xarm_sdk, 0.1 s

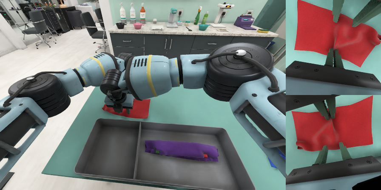R 505 95 847, 16 -1 -99, -10 -100 -1, 38. L 598 75 836, -20 1 -98, 10 99 -1, 4. Base. Head 0 46. Camera 209 0 1267, 70 0 -72, 0 -100 0
right.set_servo_cartesian([505.4, 95.1, 847.2, -179.6, -9.2, -5.7])
right.set_gripper_position(293)
left.set_servo_cartesian([598.4, 75.4, 836.1, -179.6, -11.4, 174.0])
left.set_gripper_position(34)
base.move(0.0, 0.0, 0.0)
head.move(0.0, 45.9)

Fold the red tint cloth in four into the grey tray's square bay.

right.set_servo_cartesian([507.3, 100.1, 843.2, -179.5, -9.4, -5.7])
right.set_gripper_position(323)
left.set_servo_cartesian([598.3, 76.4, 832.2, -179.7, -11.6, 174.1])
left.set_gripper_position(33)
